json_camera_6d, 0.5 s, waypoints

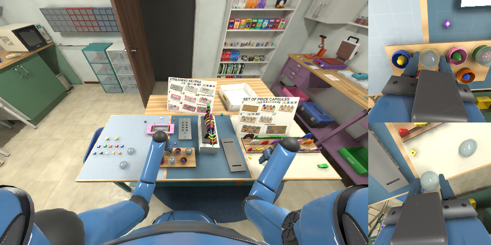R 489 236 735, 6 60 80, 98 10 -15, 48. L -117 189 841, 4 49 87, 98 17 -14, 51. Base. Head 0 49. Camera 1630, 0 -66 -75
{"right": {"position": [0.489, 0.236, 0.735], "rotation": [0.166, -0.793, 0.586, 0.984, 0.095, -0.149], "gripper": 0.048}, "left": {"position": [-0.117, 0.189, 0.841], "rotation": [0.218, -0.853, 0.473, 0.975, 0.169, -0.143], "gripper": 0.051}, "base": [0.000, 0.000, 0.000], "head": [-0.002, 0.849]}

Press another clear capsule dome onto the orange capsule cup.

{"right": {"position": [0.489, 0.235, 0.736], "rotation": [0.166, -0.792, 0.587, 0.984, 0.095, -0.150], "gripper": 0.044}, "left": {"position": [-0.117, 0.180, 0.830], "rotation": [0.218, -0.848, 0.483, 0.975, 0.169, -0.144], "gripper": 0.044}, "base": [0.000, 0.000, 0.000], "head": [-0.005, 0.849]}
